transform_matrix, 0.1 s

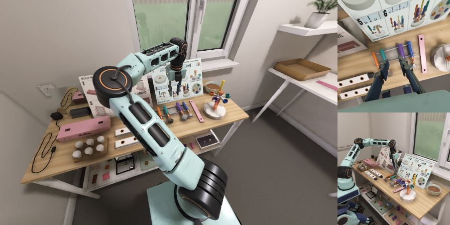R 552 -112 182, 14 -3 -99, -3 -100 3, 35. Base. Head -18 47. Camera -4 110 624, 65 -21 -73, -31 -95 0
matrix: 0.989 -0.027 0.144 0.552 -0.023 -0.999 -0.035 -0.112 0.144 0.031 -0.989 0.182; gripper: 0.035
base: 0.000 0.000 0.000
head: -0.318 0.814

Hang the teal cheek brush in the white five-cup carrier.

matrix: 1.000 -0.015 -0.016 0.561 -0.015 -1.000 -0.018 -0.082 -0.016 0.018 -1.000 0.151
head: -0.316 0.815
